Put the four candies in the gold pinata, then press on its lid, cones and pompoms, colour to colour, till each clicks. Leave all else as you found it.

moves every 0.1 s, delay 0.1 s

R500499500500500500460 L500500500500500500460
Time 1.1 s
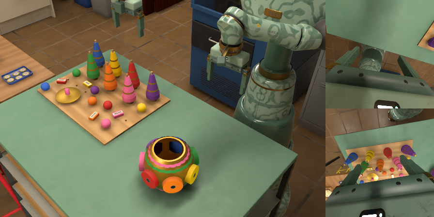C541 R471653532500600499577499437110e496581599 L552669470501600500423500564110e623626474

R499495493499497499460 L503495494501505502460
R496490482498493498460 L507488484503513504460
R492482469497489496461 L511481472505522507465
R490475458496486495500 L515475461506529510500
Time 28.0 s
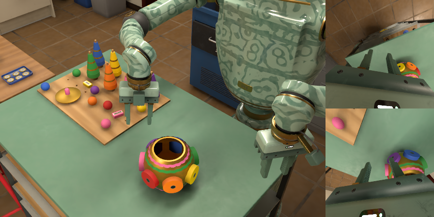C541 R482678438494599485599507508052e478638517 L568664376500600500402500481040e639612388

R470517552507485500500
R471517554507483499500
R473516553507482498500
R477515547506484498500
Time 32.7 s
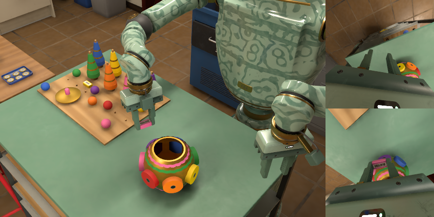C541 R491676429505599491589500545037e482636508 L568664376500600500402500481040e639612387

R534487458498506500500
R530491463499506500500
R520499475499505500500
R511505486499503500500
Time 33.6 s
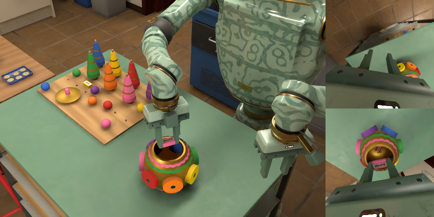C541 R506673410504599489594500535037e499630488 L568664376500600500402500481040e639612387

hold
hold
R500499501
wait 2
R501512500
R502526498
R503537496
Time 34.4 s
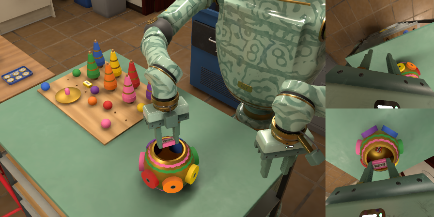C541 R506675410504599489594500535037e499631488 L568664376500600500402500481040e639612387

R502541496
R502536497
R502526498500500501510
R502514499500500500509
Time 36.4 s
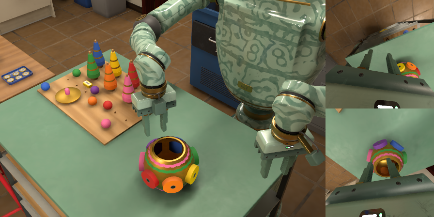C541 R495671422501599488590504544036e487632499 L568664376500600500402500481040e639612387

R457508548503494503500
R458508549503496503500
R459509551504498503500
R460509552505499503500
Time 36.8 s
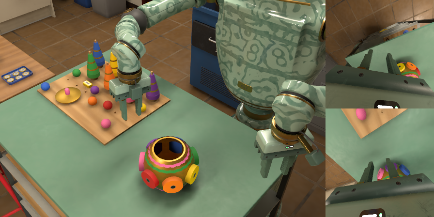C541 R476674442496599491585508552036e476635519 L568664376500600500402500481040e639612387

R461509551505500502500
R462508552506501502500e493503540
R464509553506501502500
R465509553506500502500
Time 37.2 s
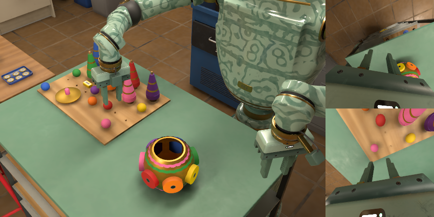C541 R461678462493600496585508553036e471636537 L568664376500600500402500481040e639612387

R465509554506501502500
R467510554506500502500
R468511556506499501500
R470512557507497501500
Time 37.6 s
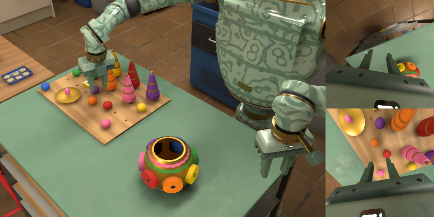C541 R443683488490599506585505553036e470636554 L568664376500600500402500481040e639612387

R472513556507496501500
R477513549506496501500
R482512539504497501500
R489514524
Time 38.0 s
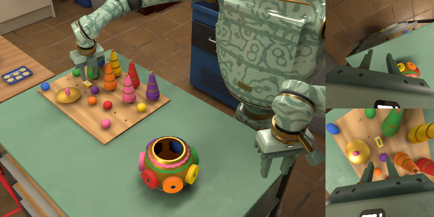C541 R431689511488598515582501558036e472635567 L568664376500600500402500481040e639612387

R495515512501500500500
R498510504501500500500
hold
hold
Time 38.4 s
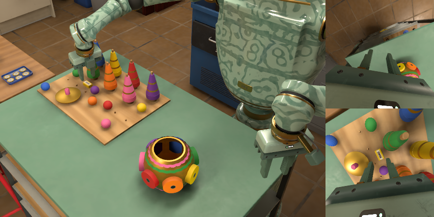C541 R428694518488598517581500559036e473637570 L568664376500600500402500481040e639612387

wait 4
R501499500
hold
hold
R499507502
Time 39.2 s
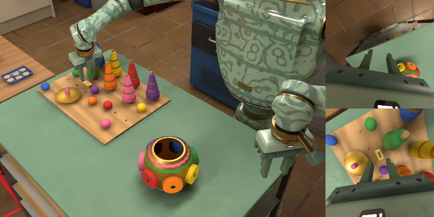C541 R428694518488598517581500559036e473637570 L568664376500600500402500481040e639612387

R499515503
R498521504
R498522505
R498520504
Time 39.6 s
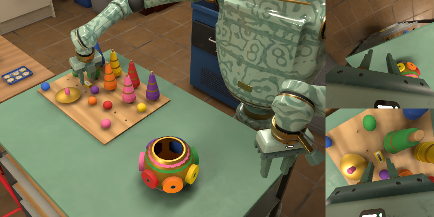C541 R427701519488598517581500559036e474639570 L568664376500600500402500481040e639612387

R499515503
R500508502
hold
R500500500
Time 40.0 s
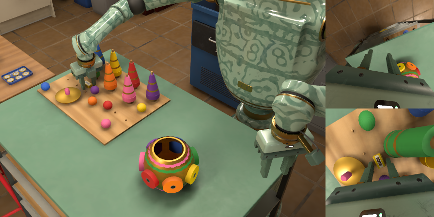C541 R427707520488598517581500559036e475641570 L568664376500600500402500481040e639612387

R500500500500500500464
hold
hold
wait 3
R501488499
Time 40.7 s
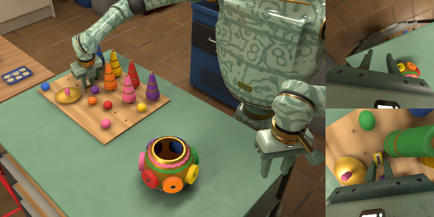C541 R427707520488598517581500559021e475641570 L568664376500600500402500481040e639612387

R502477496500500499500
R505471484498498497500
R510471470495496495500
R516469457494495493500
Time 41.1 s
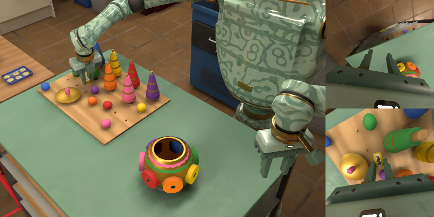C541 R427700519489598516581499559021e474639569 L568664376500600500402500481040e639612387

R521469449493495492500
R526473445493495493500
R531479443494496494500
R534485444495497495500
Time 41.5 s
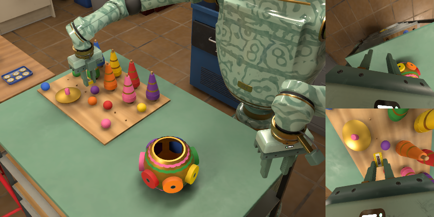C541 R436686496499600505575497566021e471637558 L568664376500600500402500481040e639612387

R537488445495497496500
R539490446496498497500
R539490446496498497500
R539491448497499498500
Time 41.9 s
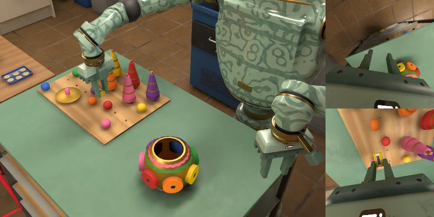C541 R452680472505600499572497569021e471636541 L568664376500600500402500481040e639612387

R541491448497500498500e510500458
R542490449497501498500e513500457
R542490450
R543491450498502499500
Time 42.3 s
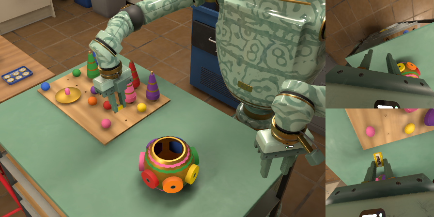C541 R470676449508600495572498569021e475636523 L568664376500600500402500481040e639612388

R543492451498504500500
R544492452498505500500
R545492453498506500500
R543493455498507501500
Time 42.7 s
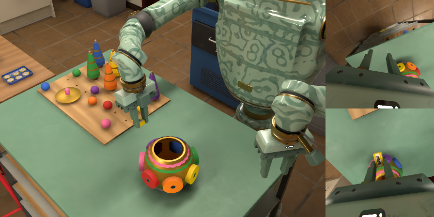C541 R489673427509599493575498566021e484632503 L568664376500600500402500481040e639612388

R538495460498507501500
R527501472499505501500
R515505484
R505505493499501500500
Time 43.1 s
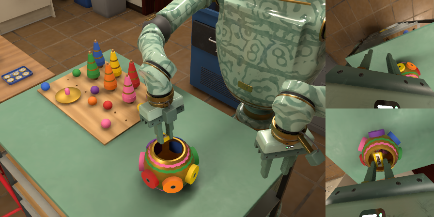C541 R505671411507599491581499559021e498628488 L568664376500600500402500481040e639612388

hold
R500500501
hold
R500502501
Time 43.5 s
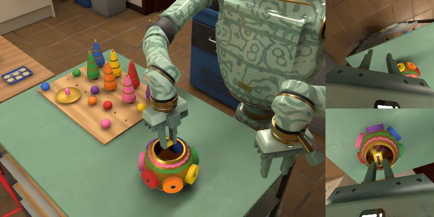C541 R507673409507599490581500558021e500628486 L568664376500600500402500481040e639612388

R501512500
R502523499
R503534497
R503540497
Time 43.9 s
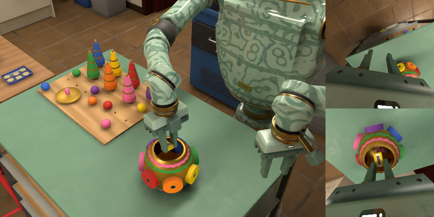C541 R507678409507599491581500558021e501631486 L568664376500600500402500481040e639612388

R503535497
R502524498500500501512
R501512500
R501503501499500500500
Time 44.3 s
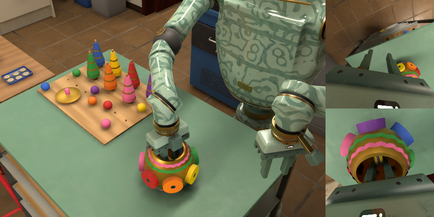C541 R508693407507599491581500558033e506637485 L568664376500600500402500481040e639612388

R500500500
hold
R501499500
hold
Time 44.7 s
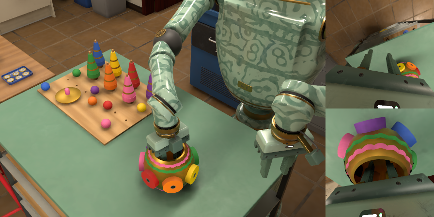C541 R508694407507599490581500558033e506638485 L568664376500600500402500481040e639612388

hold
R499485502
R498469503
R497459504
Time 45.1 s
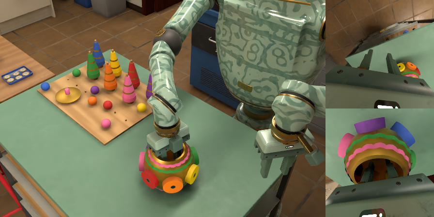C541 R508693407507599490581500558033e505637486 L568664376500600500402500481040e639612387

R496457506
R494465508501501500500
R489476511502503500503
R477487519502506499500
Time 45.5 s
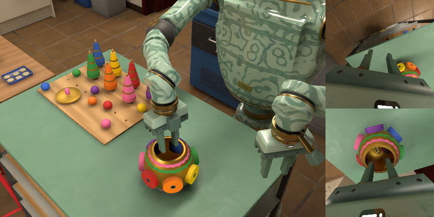C541 R507676409507599490581500558033e500630487 L568664376500600500402500481040e639612388

R465495529503509499500
R456502536504512499500
R452506540504514500500
R451508542504515500500
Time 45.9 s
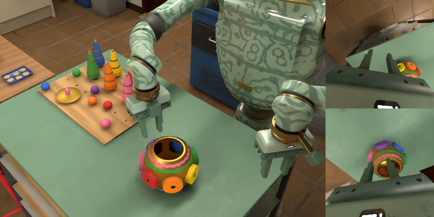C541 R492672421506600493588498547036e489630496 L568664376500600500402500481040e639612388

R452509542504516499500
R453508542504517499500
R452508543504518500500
R453508544504518501500
